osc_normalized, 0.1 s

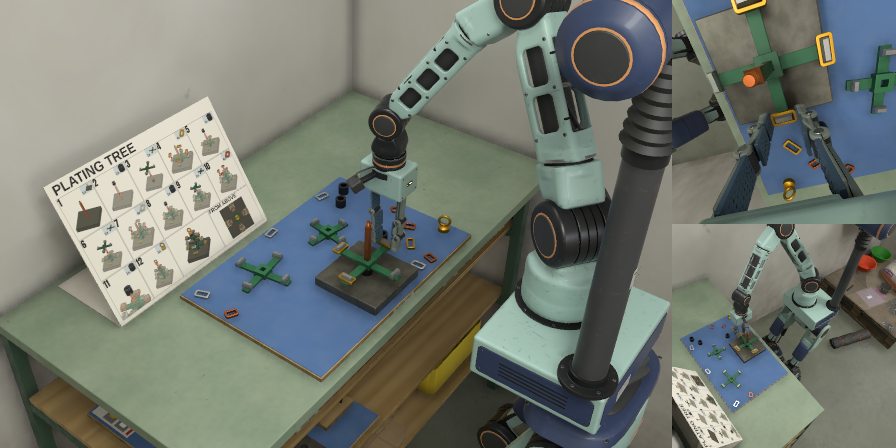R 425 -67 82, 0 -1 -100, 100 -1 0, 33. Base. Camera -315 1052 1156, 48 -62 -61, -79 -61 0

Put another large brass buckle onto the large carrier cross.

[0.000, 0.000, 0.000, 0.000, 0.000, 0.000, 0.33, 0.000, 0.000, 0.000]
